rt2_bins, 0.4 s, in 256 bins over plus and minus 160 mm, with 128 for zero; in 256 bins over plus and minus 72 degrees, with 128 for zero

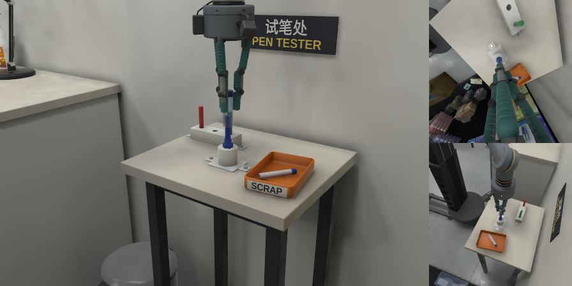R 559 -396 139, -1 1 -100, 98 20 -1, 20. Camera -110 -878 362, 74 57 -35, 61 -79 -2

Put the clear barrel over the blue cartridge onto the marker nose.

0 128 128 108 128 127 134 231
